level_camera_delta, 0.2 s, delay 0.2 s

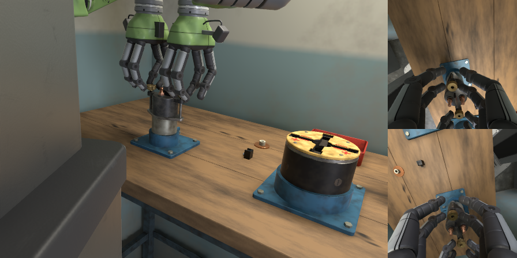R -3 136 604, 0 100 0, -73 0 -68, 25, tips 18 -21 146, 18 20 146, -18 21 147, -18 -21 146. L -99 136 677, 0 100 -1, 73 1 68, 25, tips 18 21 146, 18 -20 146, -18 -21 147, -18 21 146. Camera 274, 2 34 94, 100 -7 0

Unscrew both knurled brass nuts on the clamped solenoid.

R489500496500576500501t500500500i500500500m500500500r500500500 L510499505500576500501t500500500i500500500m500499501r500500500
